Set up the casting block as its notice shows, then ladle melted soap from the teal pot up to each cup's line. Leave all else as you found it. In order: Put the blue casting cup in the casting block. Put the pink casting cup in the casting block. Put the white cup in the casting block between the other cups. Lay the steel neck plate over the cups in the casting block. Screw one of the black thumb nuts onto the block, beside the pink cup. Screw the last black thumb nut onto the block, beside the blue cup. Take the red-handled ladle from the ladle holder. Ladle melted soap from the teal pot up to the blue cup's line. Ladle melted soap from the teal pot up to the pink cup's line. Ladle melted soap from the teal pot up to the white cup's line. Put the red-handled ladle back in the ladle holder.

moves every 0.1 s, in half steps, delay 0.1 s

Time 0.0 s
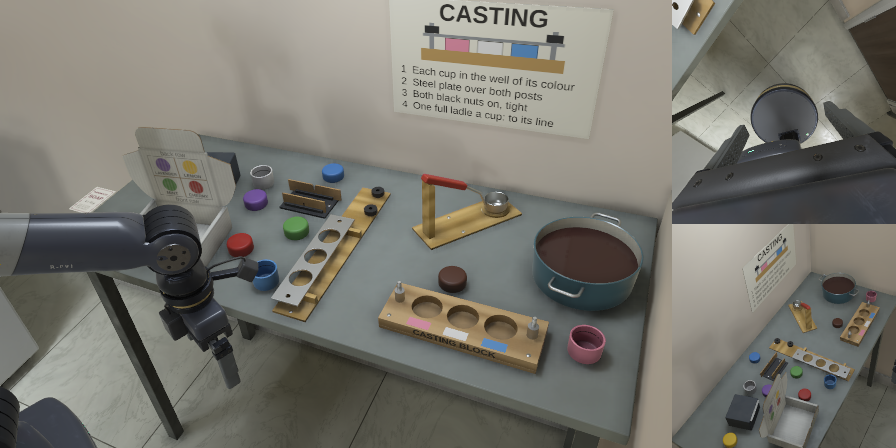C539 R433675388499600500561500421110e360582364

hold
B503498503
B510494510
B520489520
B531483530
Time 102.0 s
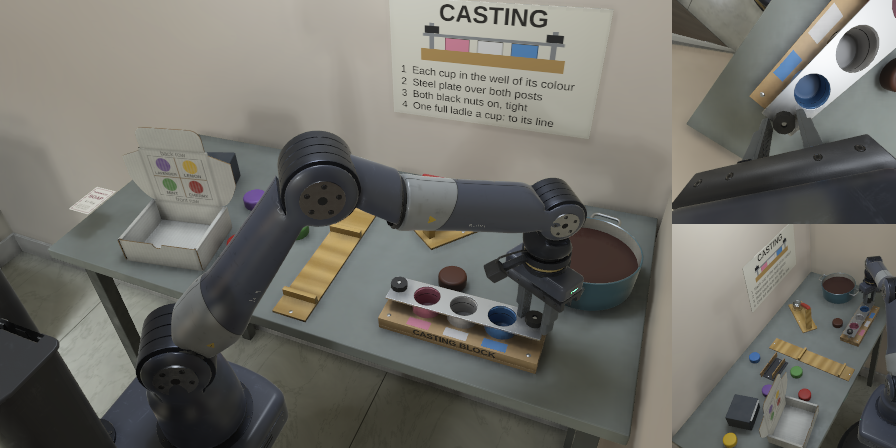C539 R559694411498600500429499571037e480606401

R498500498502392500500
R500498500502392500500
R500498500500394500500
R498500500500392500500
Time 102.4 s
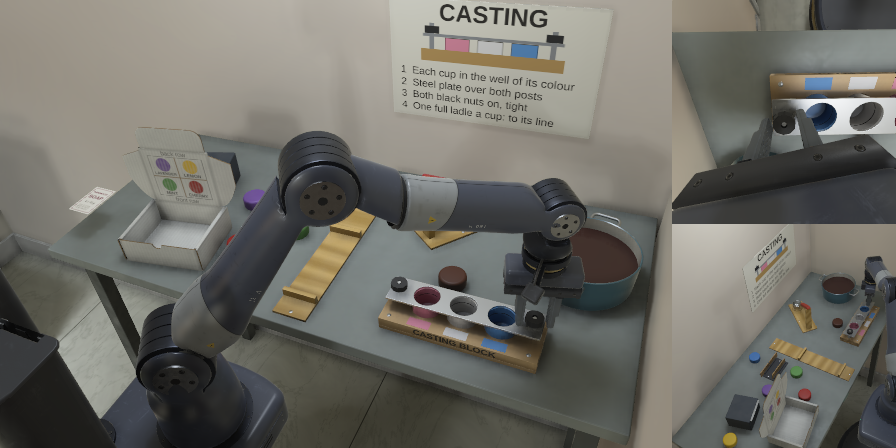C539 R559694410498600500400498508037e480606401

R498500500502394500500
R498498500502392500500
R498498500500392498500
R498498500500392498500
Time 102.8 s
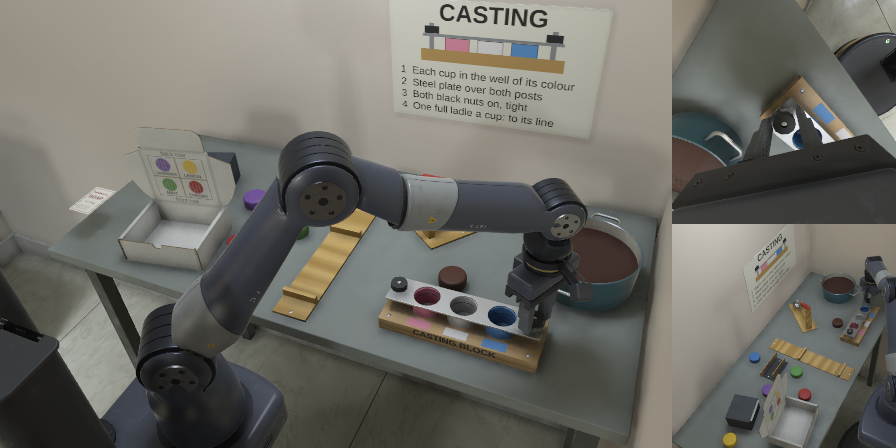C539 R559694410498600500425499434037e481606401

R500498500500392500500
R500500500500392500500
R498500500500390500500
R498498500500392500500
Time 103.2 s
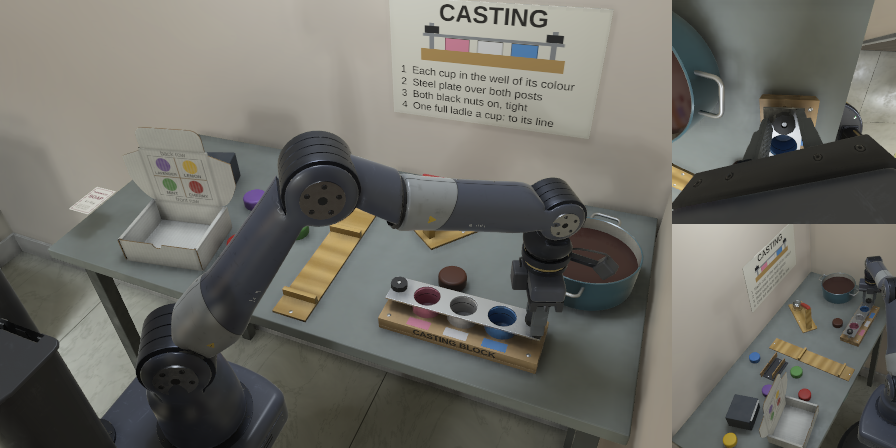C539 R559694410499600500497500400037e480606401

R498498500500392500500
R498498500500392500500
R498498500500394500500
R498500500500392500500
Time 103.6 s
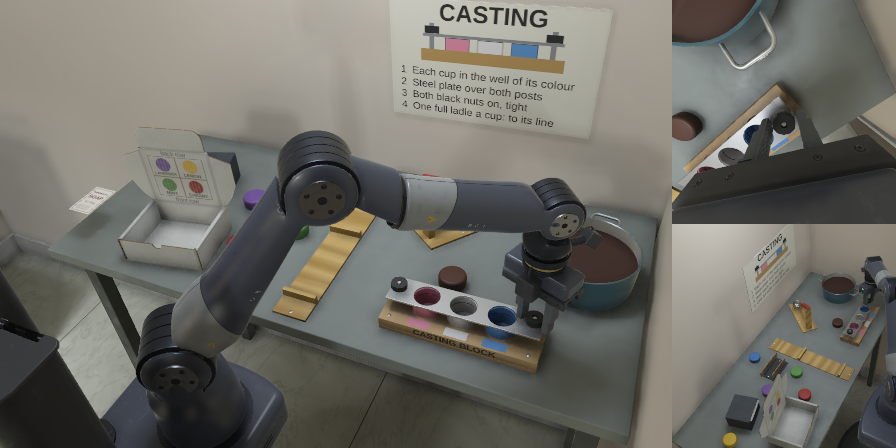C539 R559694410499600500571501429037e480606401

R500500500502392500500
R500498500502392500500
R498498500500394500500
R498498502500392498500
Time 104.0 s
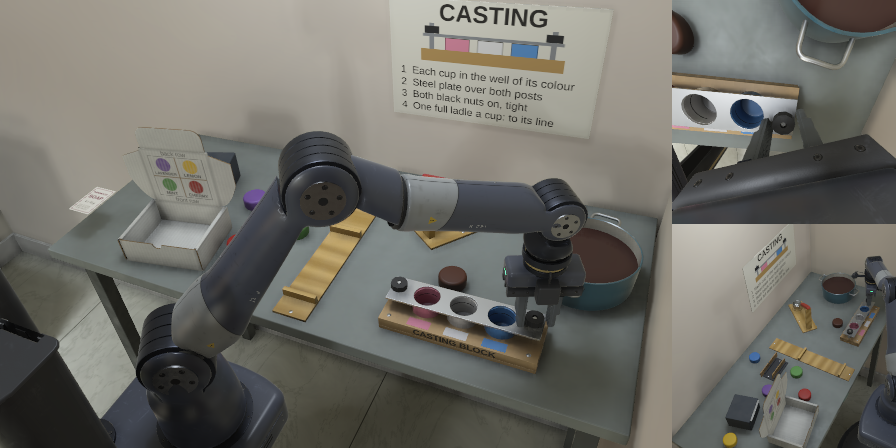C539 R559694410498600500600502503037e481606401

R498500502500392498500
R498500500500394500500
R498498500500398500500
R500498500500416500500
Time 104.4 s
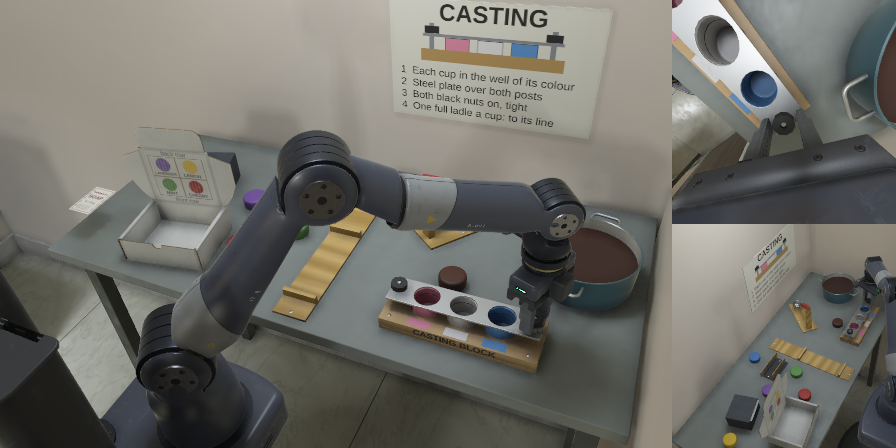C539 R559694411499600500567501575037e480606401

R498498500500438500500
R498500500500466500500
hold
hold
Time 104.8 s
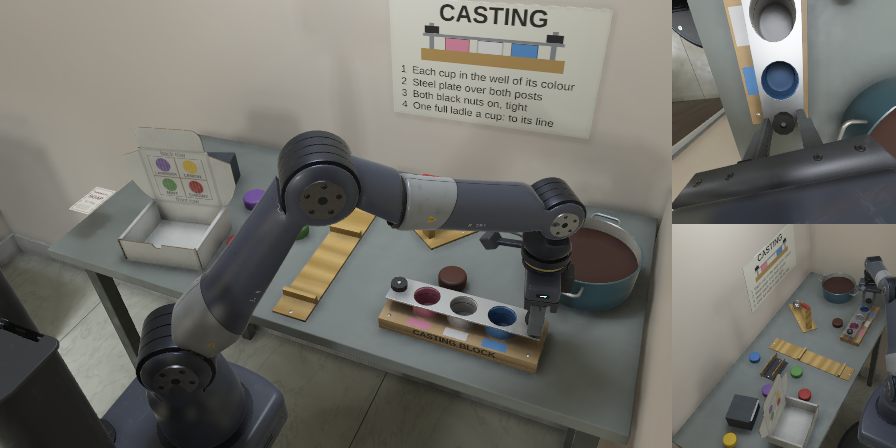C539 R559694411498600500524501597037e480606401

R498498500500500500481
hold
hold
R500498500
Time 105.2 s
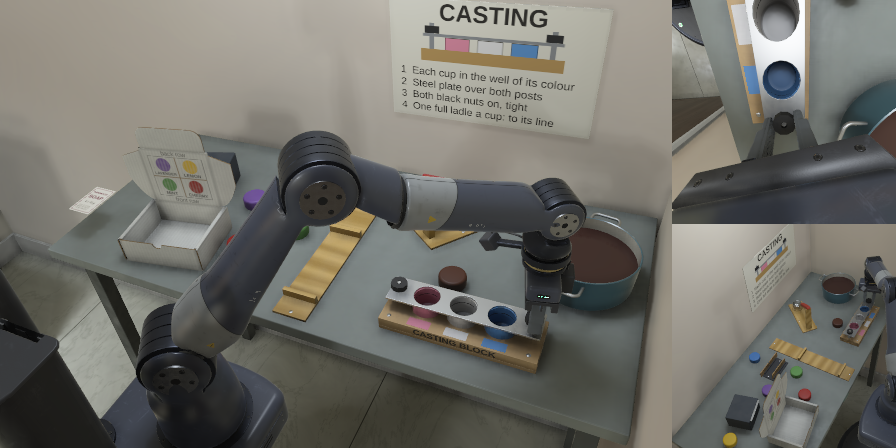C539 R559694410498600500524501597029e480606401

R500498500500504500500
R500498500500524500500
R500498500500548498500
R500498500500576500500
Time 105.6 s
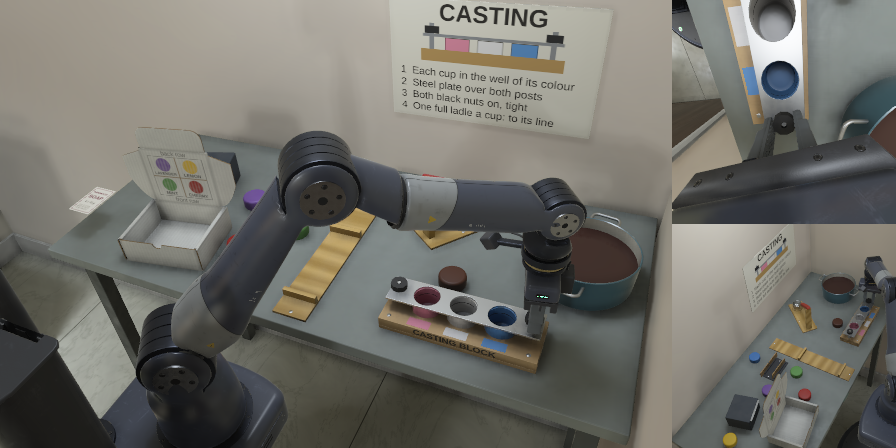C539 R559694410498600500531501595028e480606401

R500498500500596500500
R500498500500606500500
R500498500500606500500
R500498500498606500500
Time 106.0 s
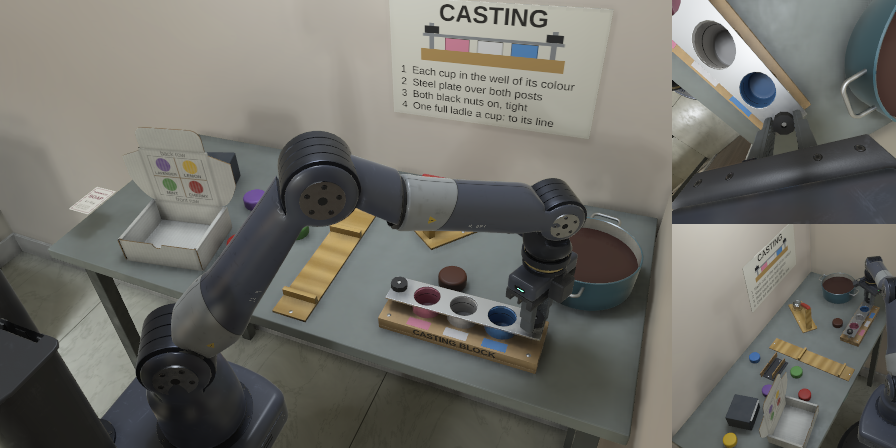C539 R559694410498600500584501555028e480606401

R500498500498608500500
R500498500498608500500
R500498500498606500500
R498498500498608502500
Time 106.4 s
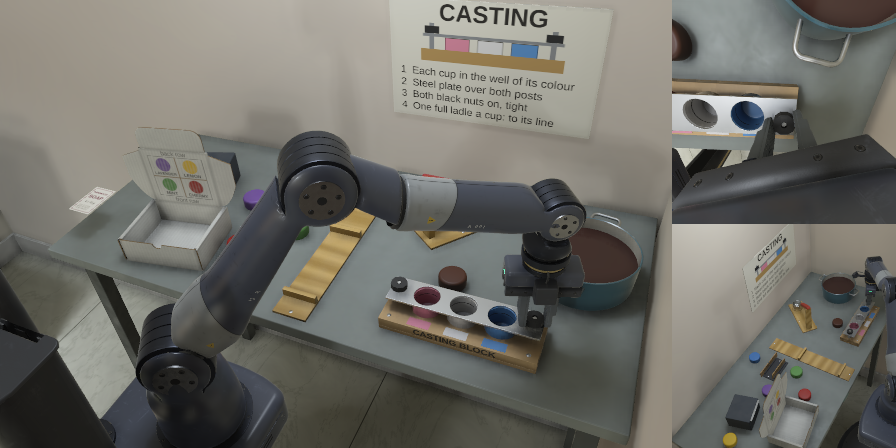C539 R559694410499600500598501478028e480606401

R498498500498610502500
R498498500498608502500
R498498500500608502500
R498498500500608502500
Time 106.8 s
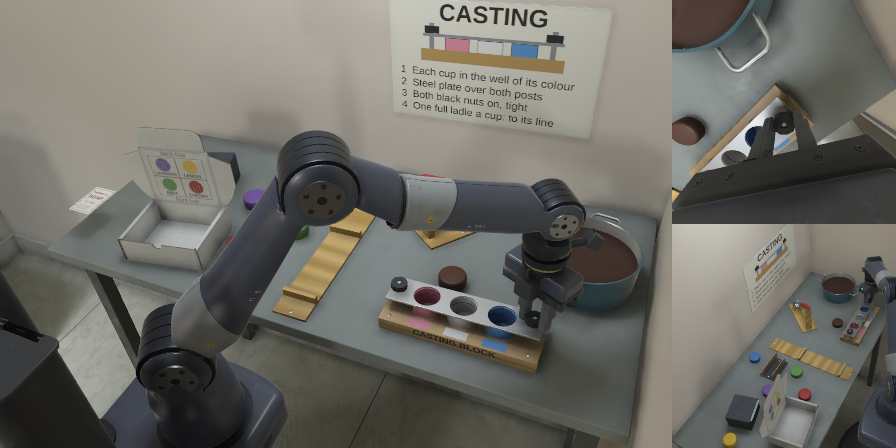C539 R559694410499600500542501409028e480606401

R498498500500608502500
R498498500500608502500
R498498500500610502500
R498498500500608500500
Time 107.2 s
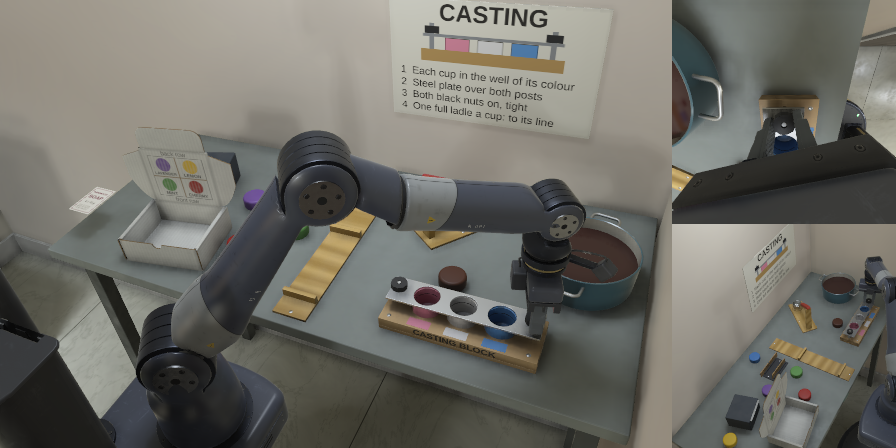C539 R559694410499600500472500404028e480606401

R498498502500608500500
R498498502500608502500
R500498502500608502500
R500498502500608502500
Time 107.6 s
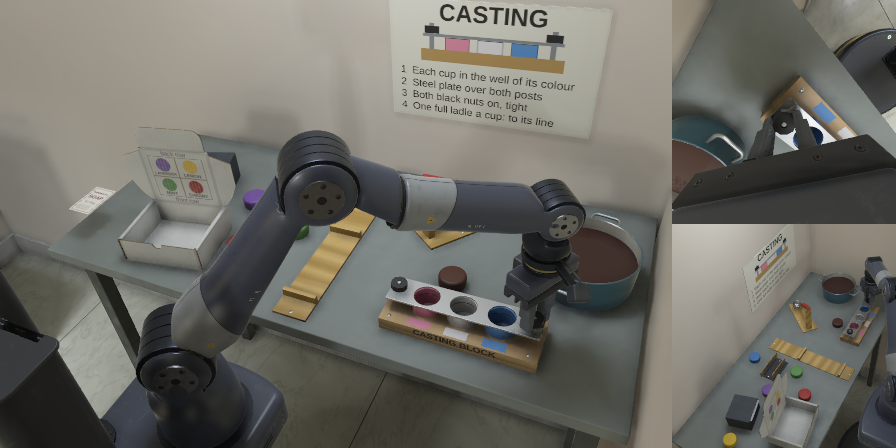C539 R559694410499600500407499463028e480606401

R500498502500608502500
R500498502500608502500
R500498502500608502500
R500498502500608502500
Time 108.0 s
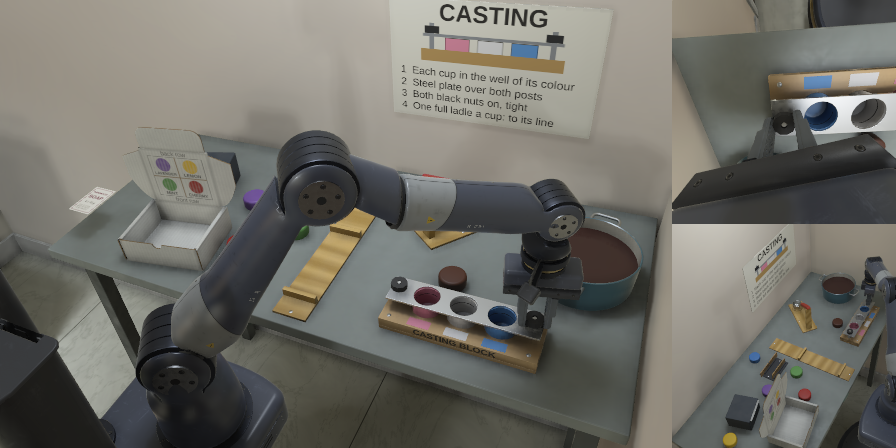C539 R559694410499600500405499532028e480606401

R500498502500604502500
R500498502500586502500
R500498500500562502500
R500498500500534500500
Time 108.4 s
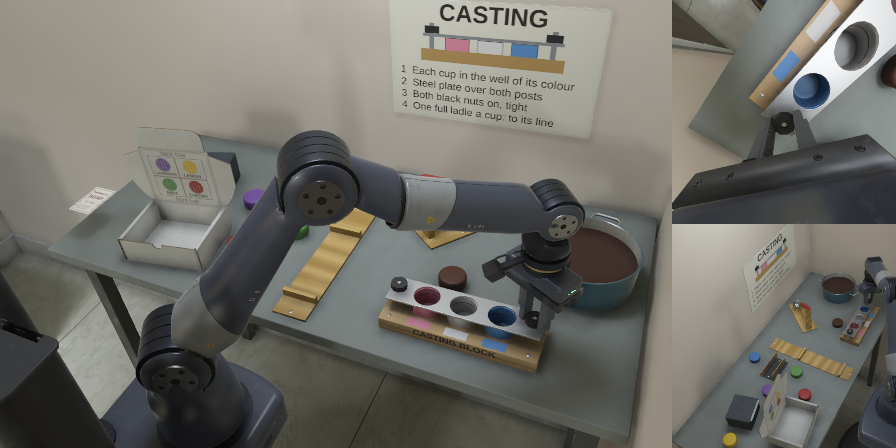C539 R559695410499600500457500590028e480606401

hold
hold
R500498502500498500510
R500498502500498500509
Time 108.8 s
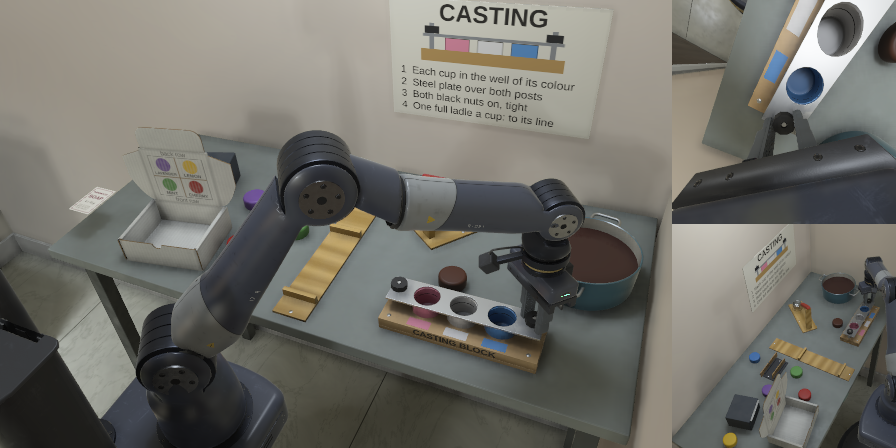C539 R559695410499600500466500594028e480606401

hold
hold
R498500498500496500500
R498500498502478500500
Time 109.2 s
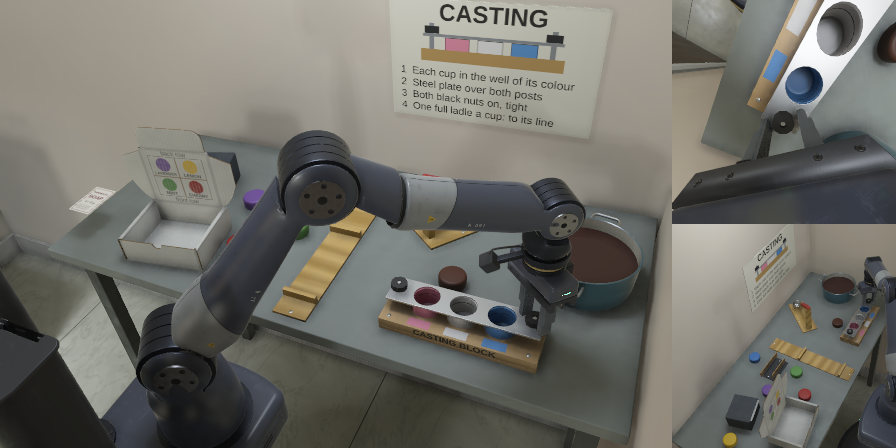C539 R559694411499600500466500594038e480606401

R498498500502454500500
R498498500500426500500
R498498500500404500500
R498500500500394500500
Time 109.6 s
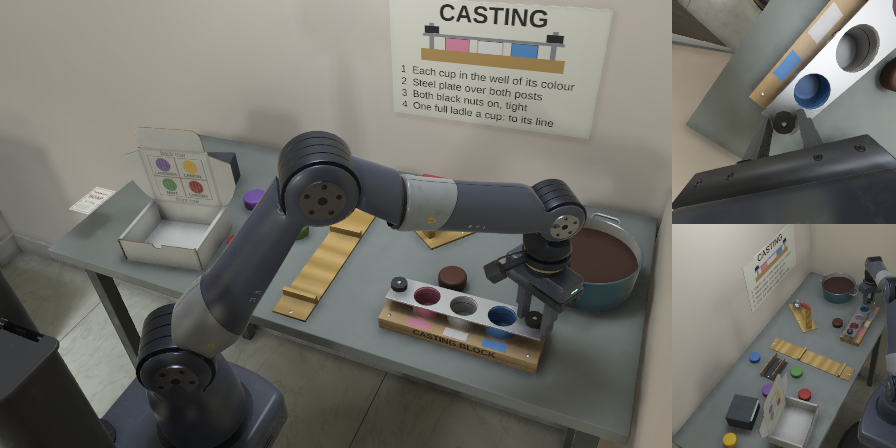C539 R559694410499600500437499578037e480606401

R500500500500392500500
R500498502500394500500
R498498502500392500500
R498498500502392500500
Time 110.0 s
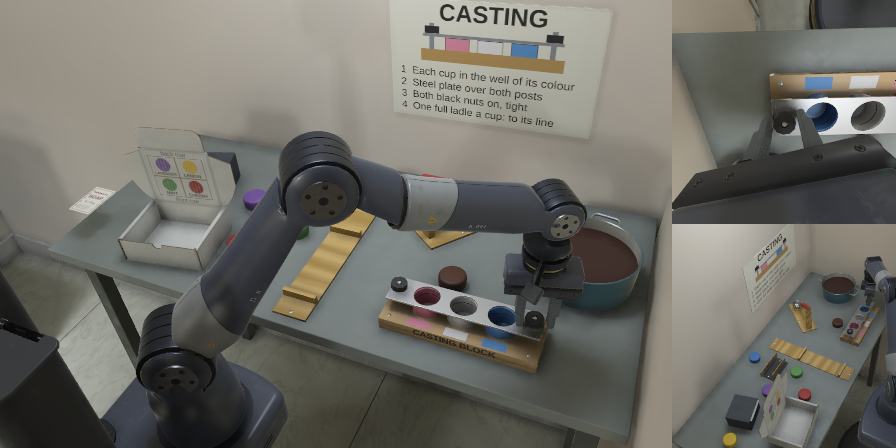C539 R559694411498600500400498499037e480606401

R498498498502392500500
R498500498500394498500
R498500500500390498500
R498498502500392500500
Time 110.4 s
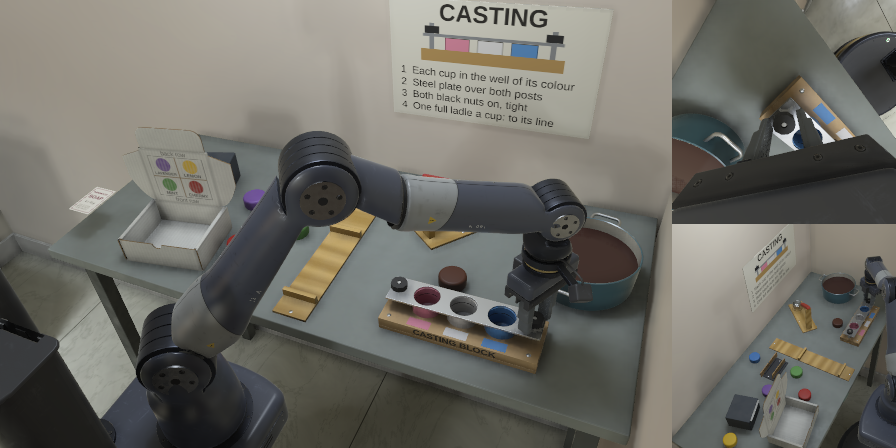C539 R559695410499600500424499435037e480606401

R500498500500392500500
R500498500500392500500
R498498500500392500500
R498498500500392500500
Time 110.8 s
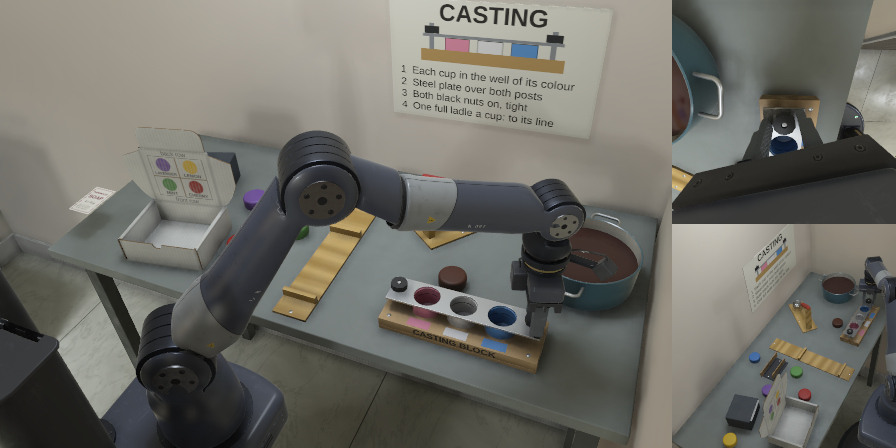C539 R559694410499600500495500400037e480606401

R498500500500394500500
R498500500500392500500
R498498500500392500500
R498498500500390500500
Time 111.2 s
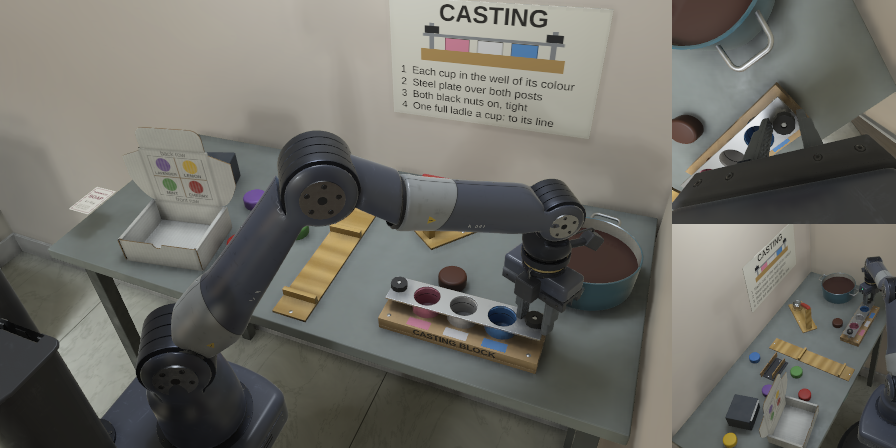C539 R559695410499600500569501427037e480606401

R500498500500392500500
R500500500500392500500
R498500500500392500500
R498498500500392500500
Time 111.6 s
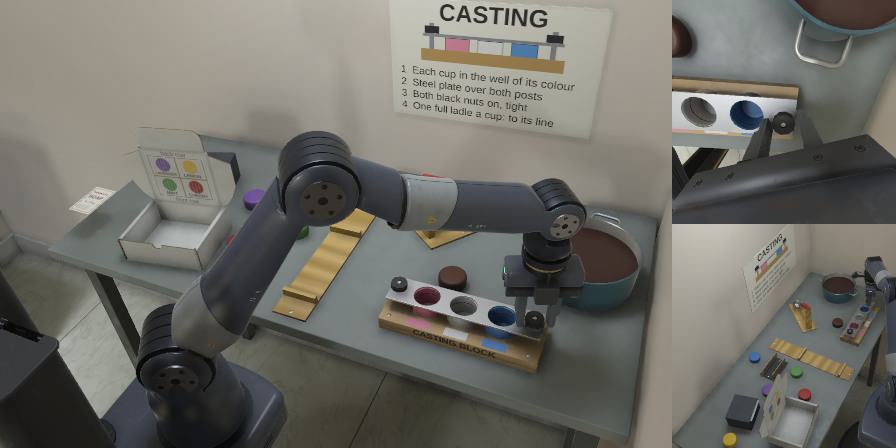C539 R559695410499600500599501511037e480606401

R498498500500394500500
R498498500502392500500
R498498500502398500500
R500498500500416500500
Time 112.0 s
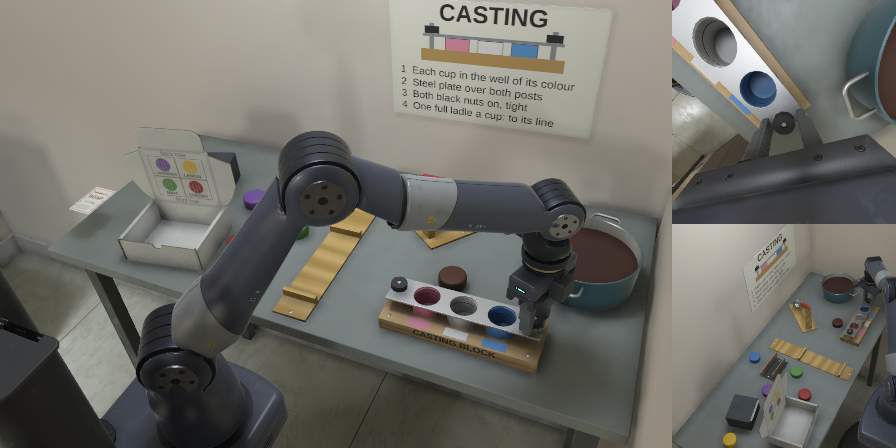C539 R559695410498600500569501573037e480606401

R500500502500438498500
R498500502500466498500
R498498500
hold
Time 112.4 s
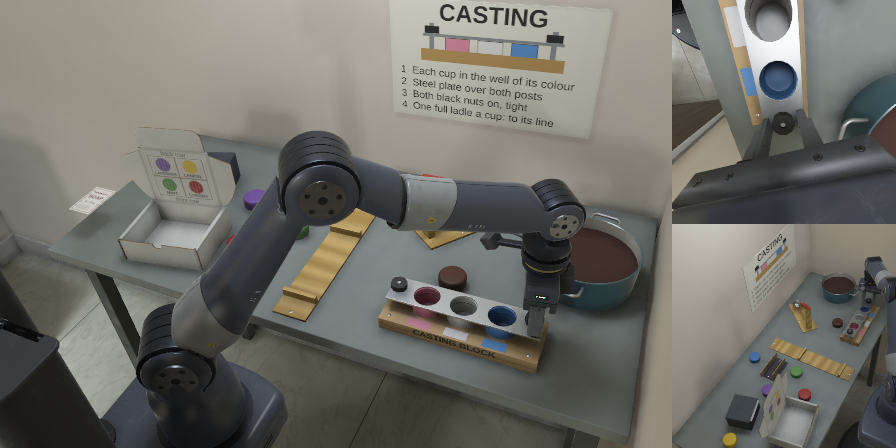C539 R559695411499600500527500596037e480606401

R498498500500500500481
hold
hold
hold
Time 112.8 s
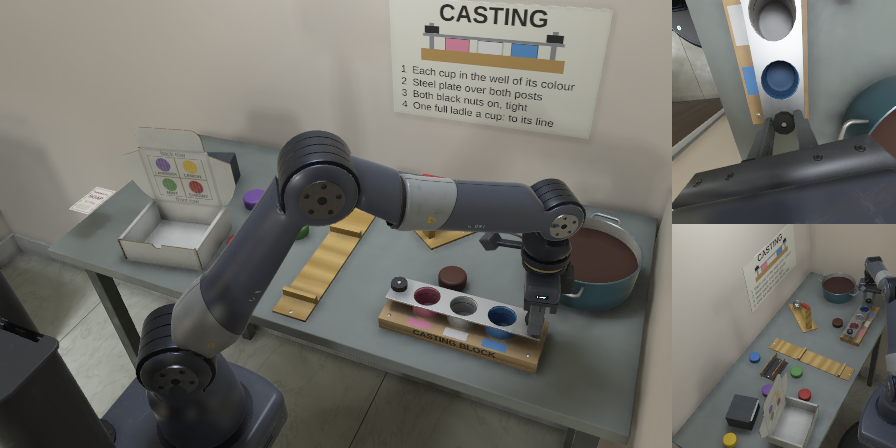C539 R559694410499600500527501596029e480606401

R500498500500504500500
R500498500500524500500
R500498500500548500500
R500498500500574500500
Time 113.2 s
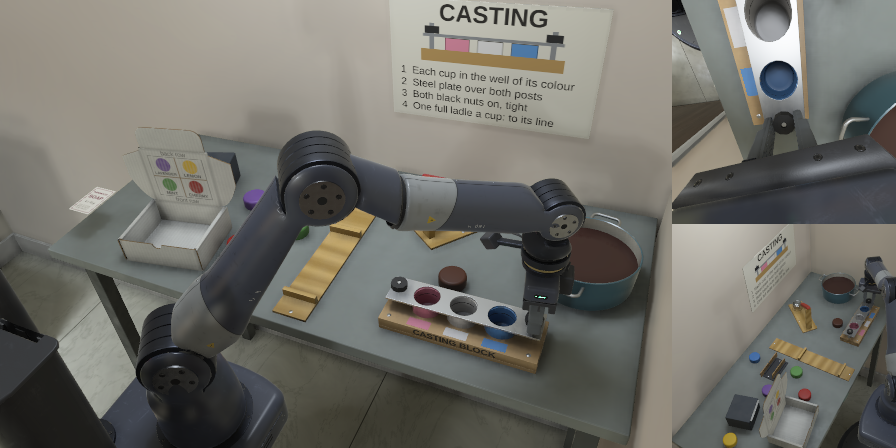C539 R559695410499600500538501592029e480606401

R500500500500596500500
R500500500500606500500
R500500500500608500500
R500500500500608500500
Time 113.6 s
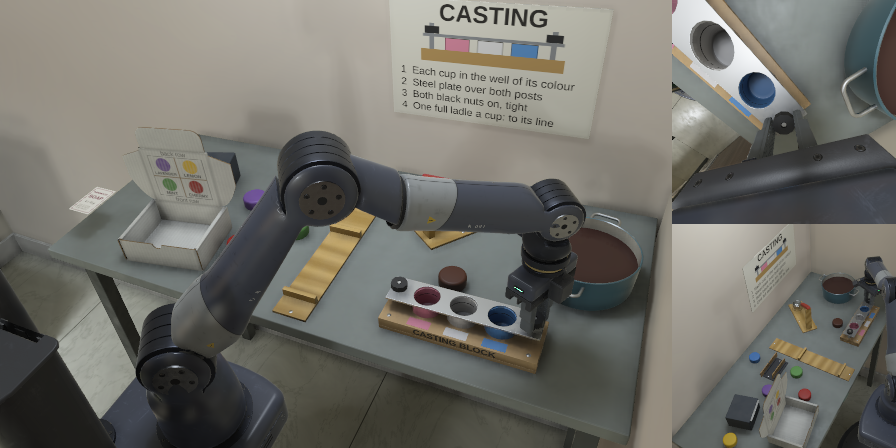C539 R559695410499600500584501554029e480606401

R500500500500608500500
R500500500500608500500
R500500500500608500500
R500500500500608500500
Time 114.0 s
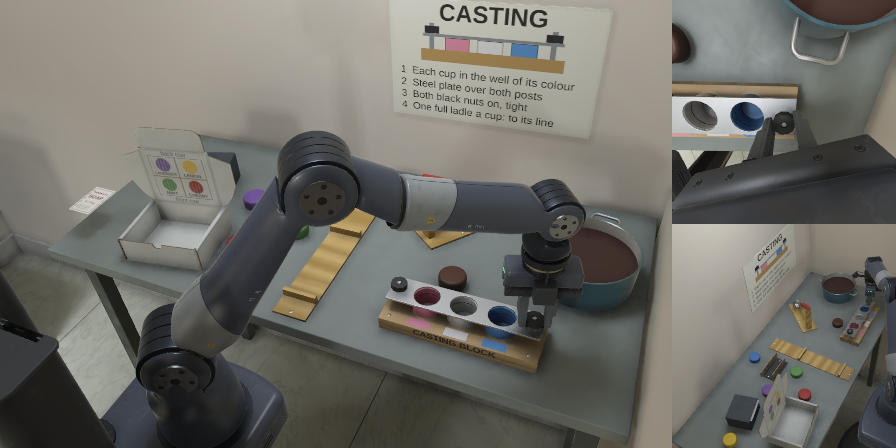C539 R559695410499600500597501476029e480606401

R500500500500606502500
R500500500500608502500
R500500500500608502500
R500500500500606502500
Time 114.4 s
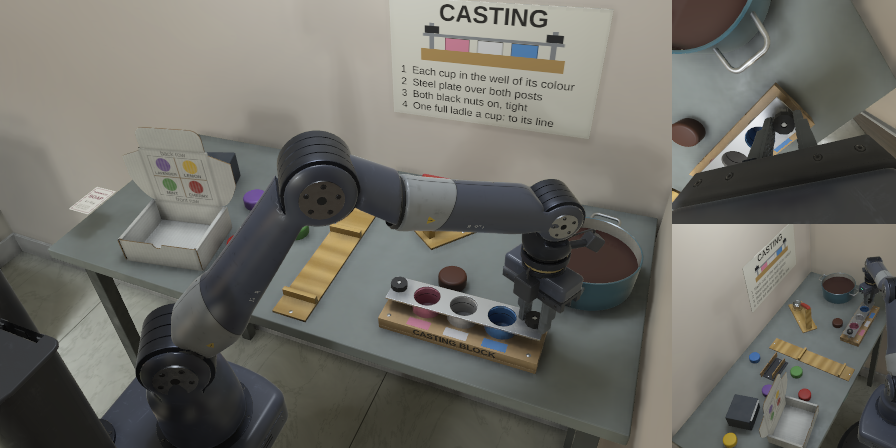C539 R559695410499600500540500409029e480606401

R500500500500608502500
R500500500500608502500
R500500500500608500500
R500500500500608500500
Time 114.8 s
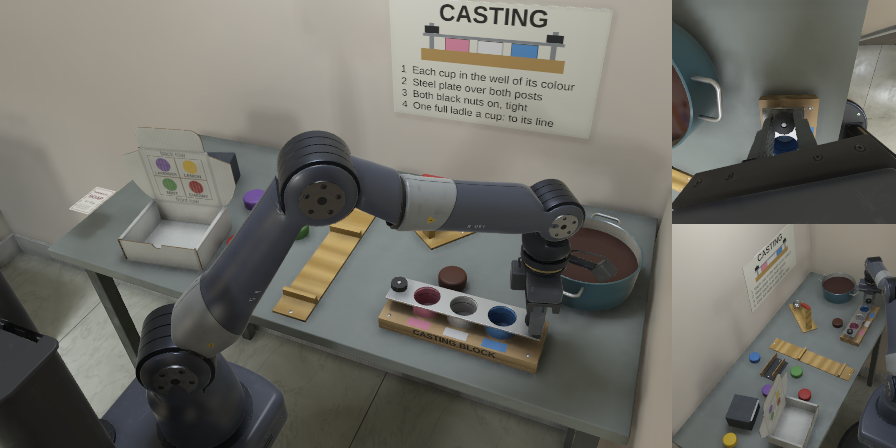C539 R559695410499600500471500404029e480606401

R500500500500608500500
R500500500500608500500
R500500500500608500500
R500500500500608500500
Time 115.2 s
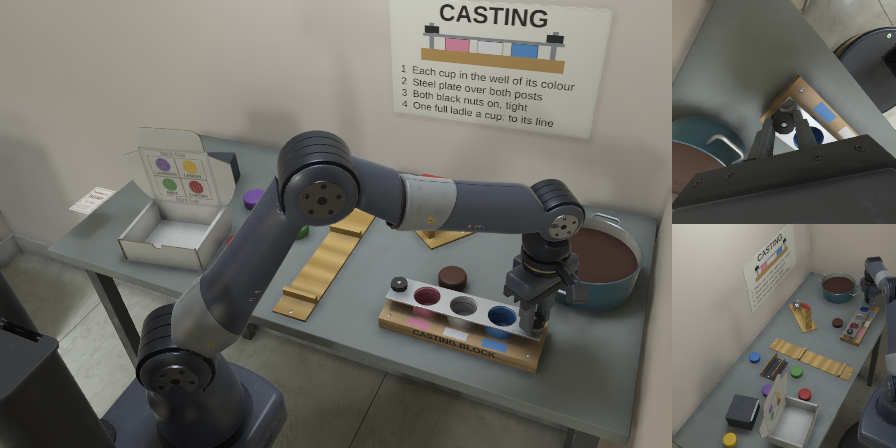C539 R559695410499600500411499454029e480606401

R500500500500608500500
R500500500500606500500
R500500500500608500500
R500500500500608500500
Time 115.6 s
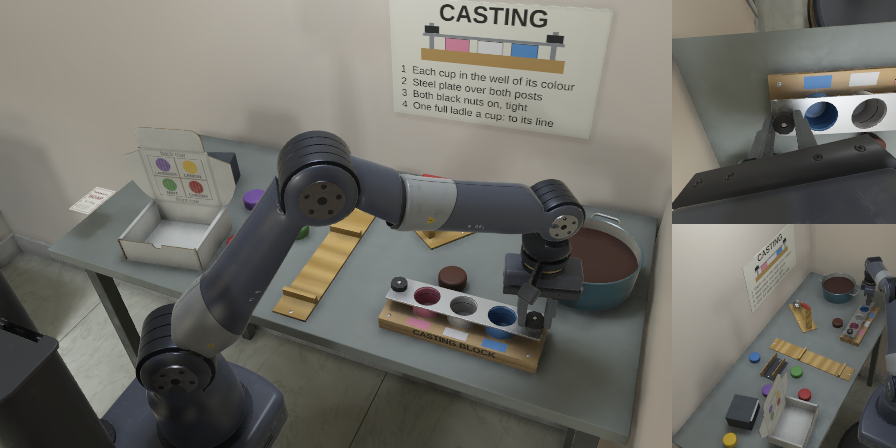C539 R559695410499600500409499542029e480606401

R500500500500604500500
R500500500500586500500
R500500500500562500500
R500500500500534500500
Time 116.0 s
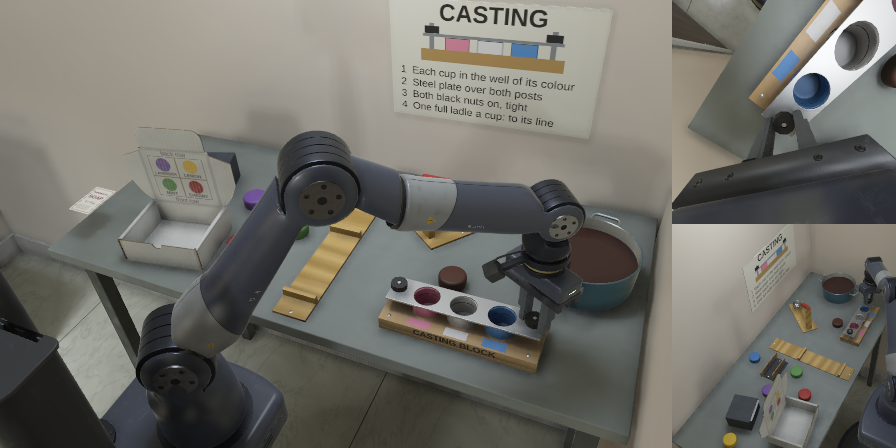C539 R559695410499600500452500588029e480606401

hold
hold
R500500500500500500510
R500500500500500500509
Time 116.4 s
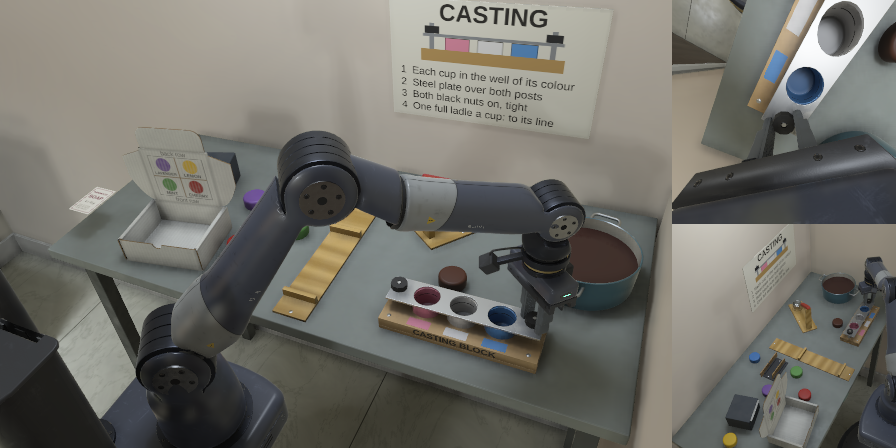C539 R559695410499600500466500594029e480606401

hold
R498498500
R498498500500494500500
R498498500500476500500
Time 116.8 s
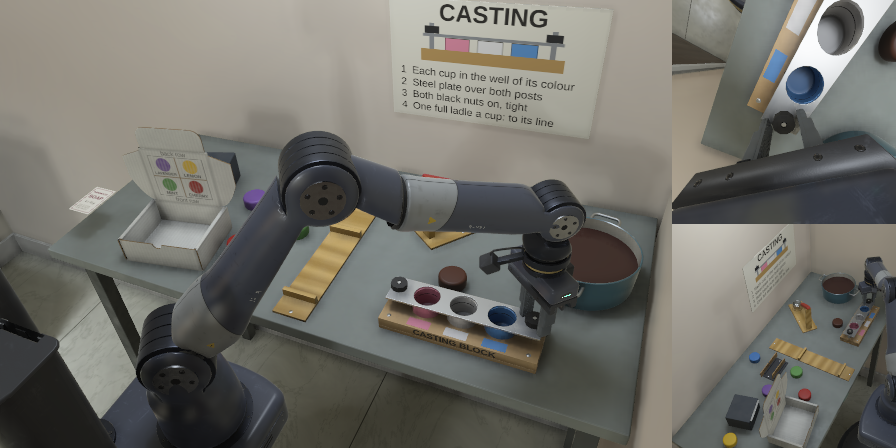C539 R559695410499600500467500594038e480606401

R498498500500456500500
R498498500500428500500
R498500500500406500500
R498500500500398500500
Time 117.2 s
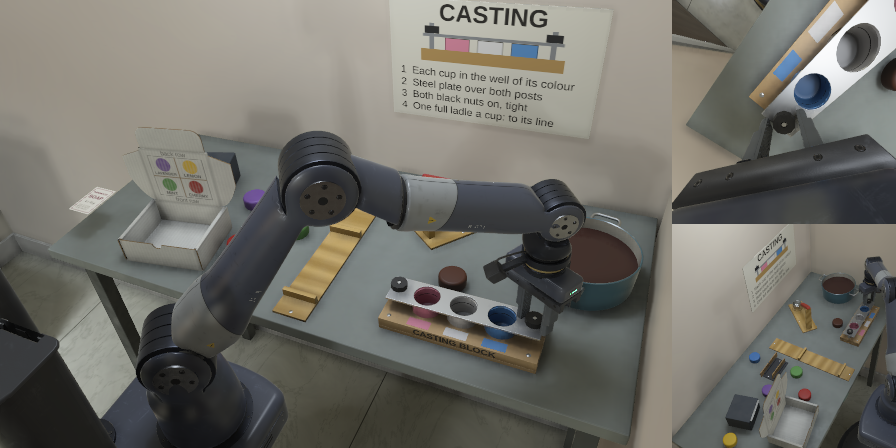C539 R559695410499600500431499572038e480606401

R498500500502394500500
R498498500502394500500
R498498500500394500500
R500498502500394500500
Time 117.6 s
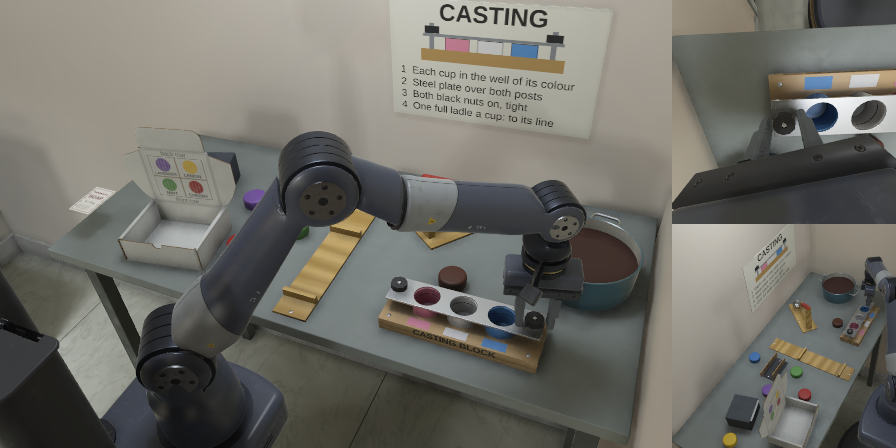C539 R559695410499600500400499501038e480606401

R500498502500396500500
R498500500500396500500
R498500500500396500500
R498498500502396500500
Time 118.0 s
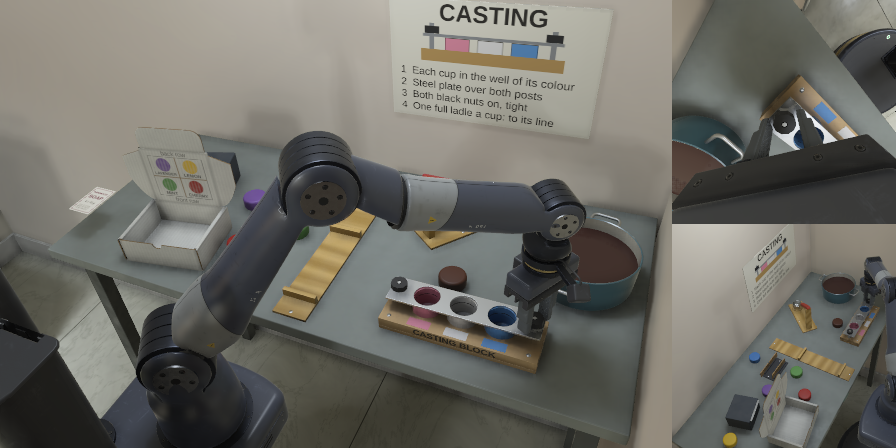C539 R559695411498600500423499437038e481606401

R498498500502398500500
R498498498500416500500
R500498500500438500500
R500498500500466500500
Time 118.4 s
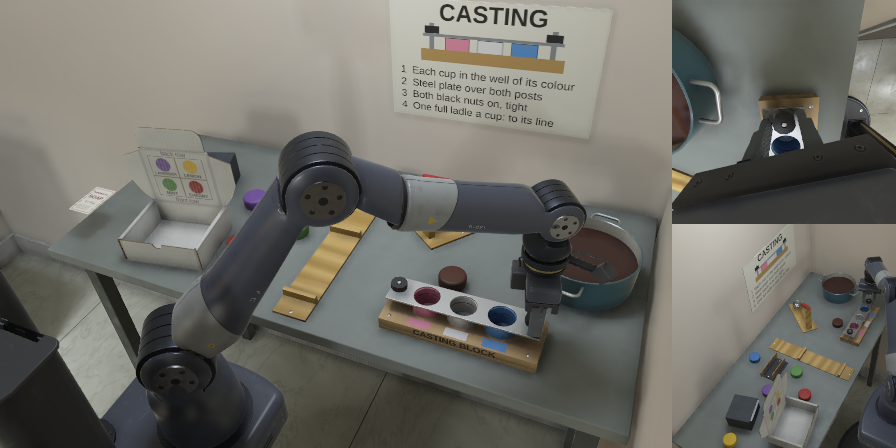C539 R559695410498600500483500401038e481606401

hold
R498500500
R498500500500502500481
hold
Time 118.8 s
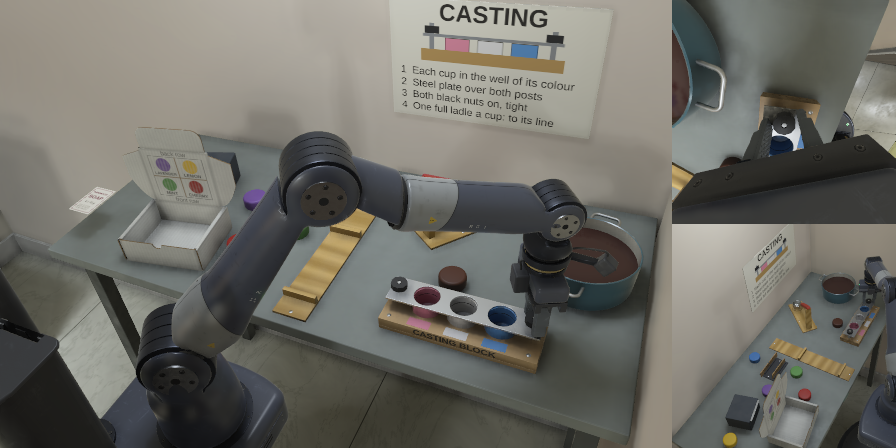C539 R559695410498600500498500400038e481606401

hold
hold
R498498500500504498500
R498498500500524498500
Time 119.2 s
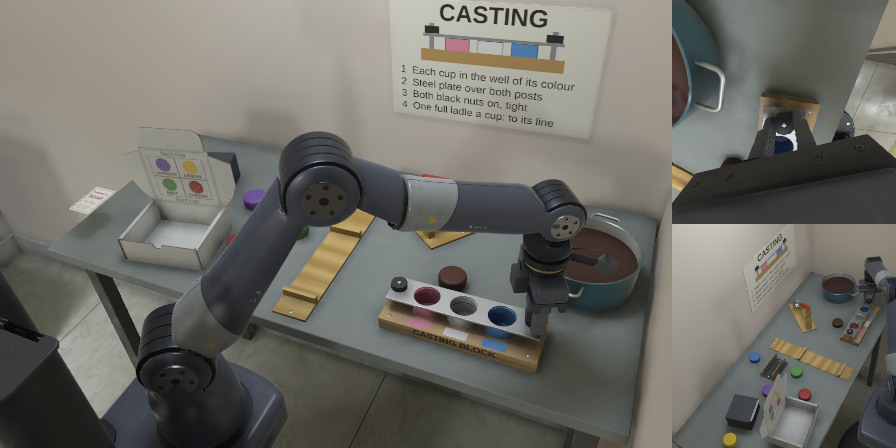C539 R559695410498600500498500400027e481606401

R498498500500548500500
R498498500500576500500
R498498500500596500500
R498498502500604500500
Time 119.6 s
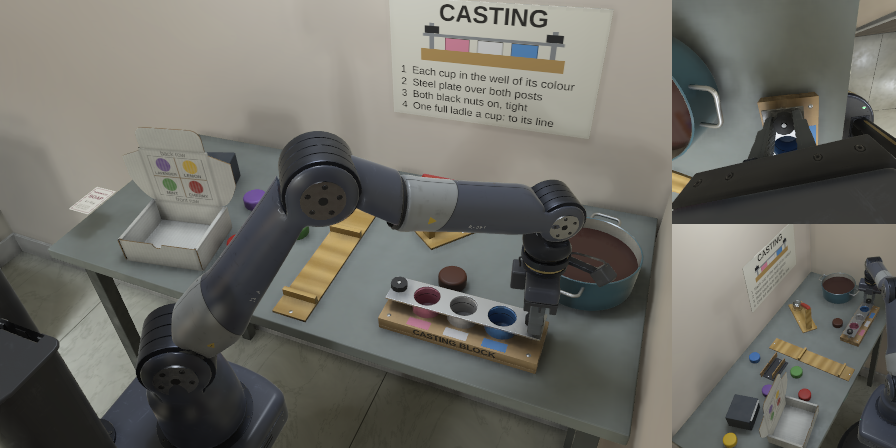C539 R559695410499600500463499407027e481606401

R498498502500608500500
R498498502500608500500
R500498502500606500500
R500498502500604500500
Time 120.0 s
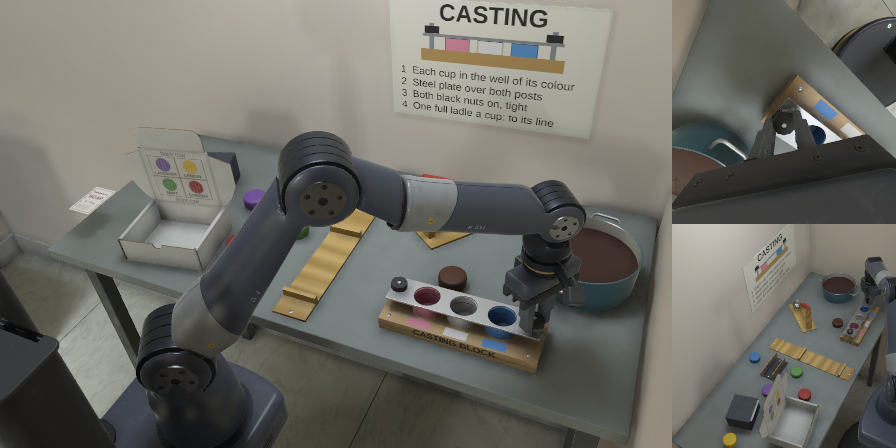C539 R559695410499600500405499470027e480606401

R500498502498604500500
R500498502498592502500
R500498502500576502500
R500498502500560500500
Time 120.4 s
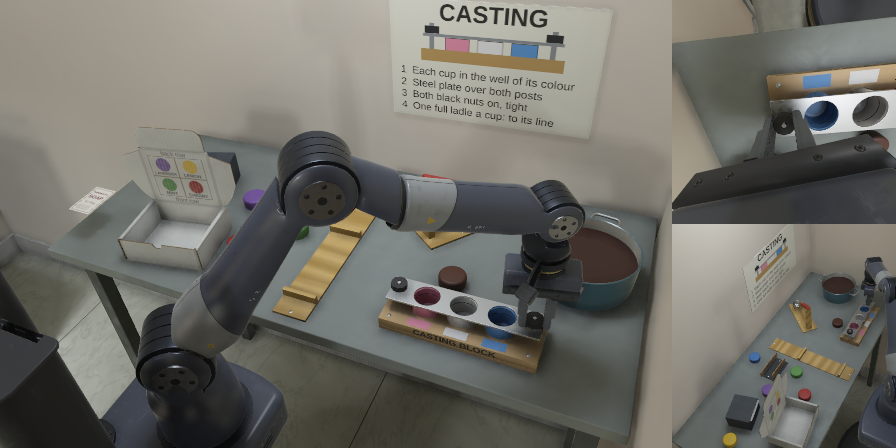C539 R559695410499600500408499540027e480606401

R500498500500548500500
R500498500500540500500
R500498500500536500500
R500498500500532500500
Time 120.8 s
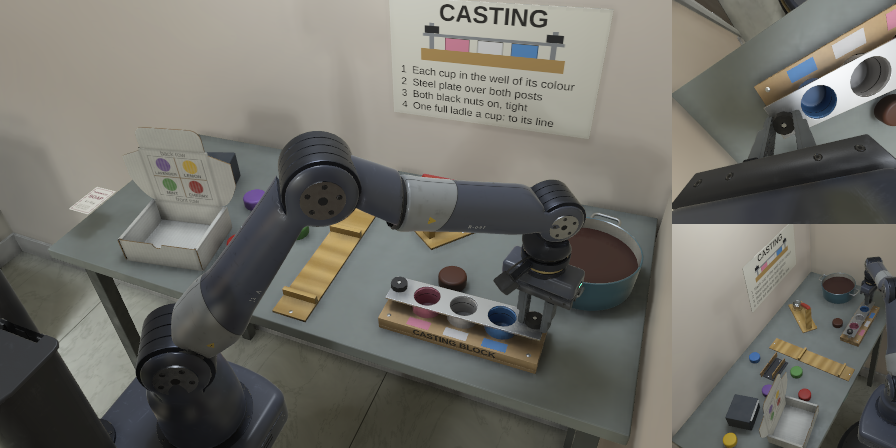C539 R559695410499600500423499564027e481606401

R500498500500530500500
R500498500500528500500
R500498500500528500500
R500498500500528500500
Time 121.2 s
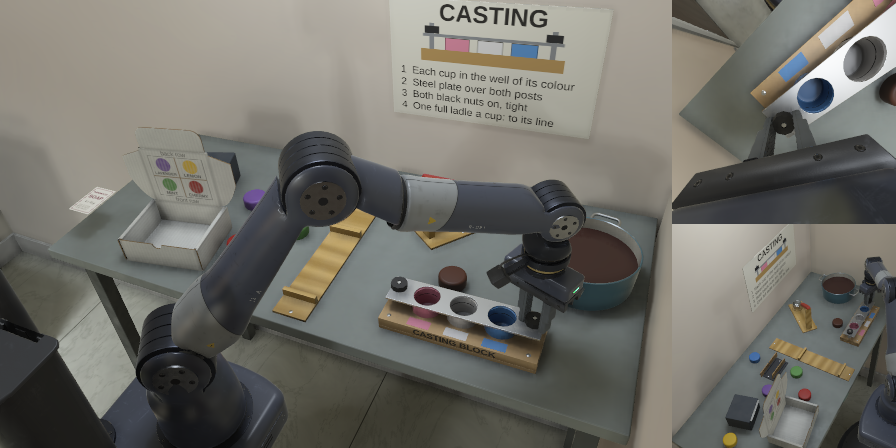C539 R559695410499600500436499577027e481606401

R498498500500526500500
R498498500500526500500
R498498500500526500500
hold
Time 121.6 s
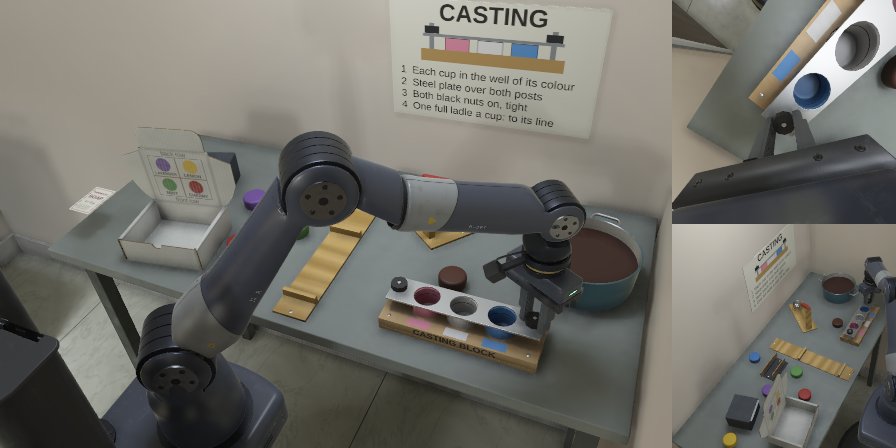C539 R559695410499600500449499586027e481606401

R498498500500512500500
hold
hold
R498498500500508500510
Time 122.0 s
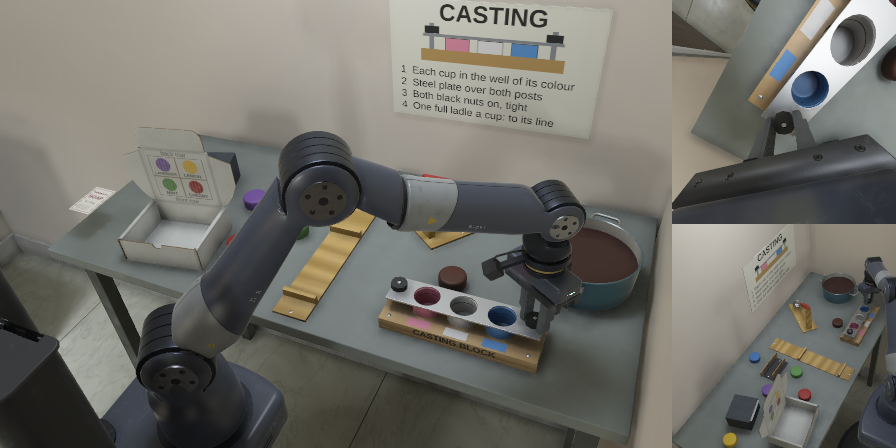C539 R559695410499600500452499588027e481606401

hold
hold
hold
R500500500500490500500
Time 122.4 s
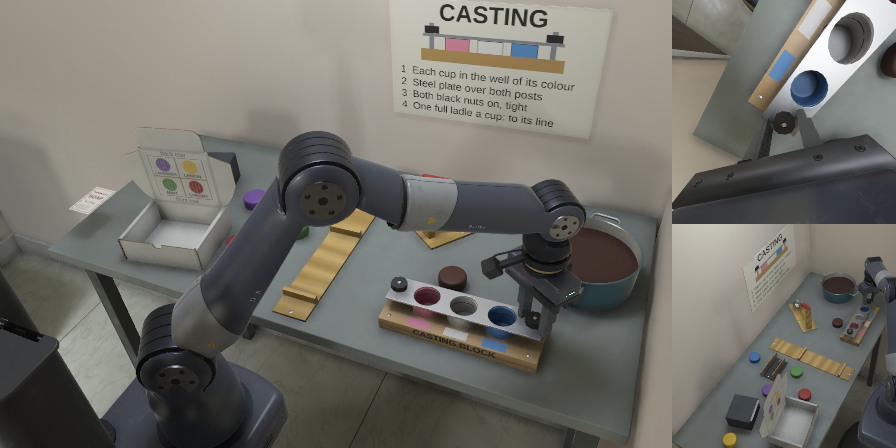C539 R559695410499600500455499589037e481606401

R500500500500468500500
R498498500500440500500
R498498500500414500500
R498498500502398500500
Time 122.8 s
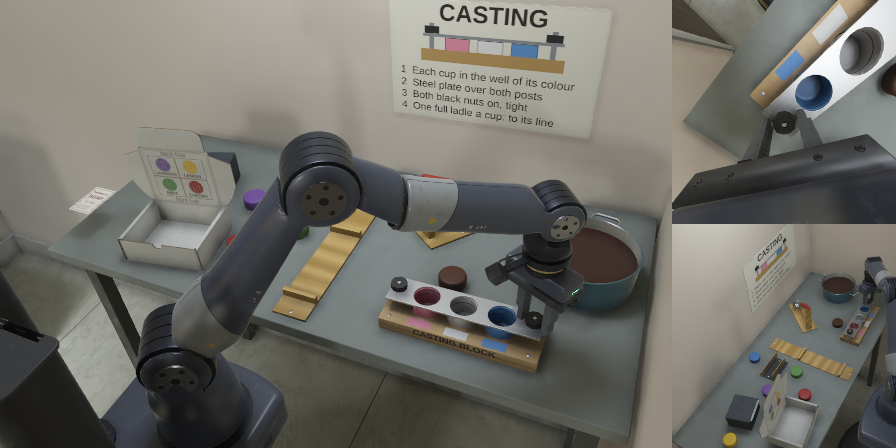C539 R559695410498600500435499576037e481606401

R498500502502396500500
R498500500500394498500
R500498500500392498500
R498498500500394500500
